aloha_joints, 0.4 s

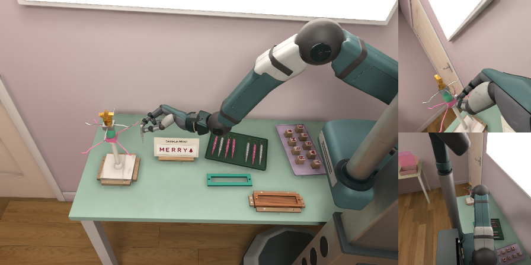R joints -82 60 94 -53 72, 127 727 228, -46 82 -35, 84 53 12, 0, tips 15 36 124, 16 57 126, 7 43 70. Torso joints 740. Base. Camera -490 537 872, 69 2 -72, 9 -99 6
[-1.428, 1.052, 1.646, -0.917, 1.254, 0.00, 0.015, 0.036, 0.124, 0.016, 0.057, 0.126, 0.007, 0.043, 0.070, 0.740, 0.000, 0.000, 0.000]

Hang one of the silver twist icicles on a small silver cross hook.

[-1.429, 1.072, 1.615, -0.906, 1.257, 0.00, 0.016, 0.040, 0.123, 0.017, 0.053, 0.125, 0.007, 0.043, 0.070, 0.740, 0.000, 0.000, 0.000]
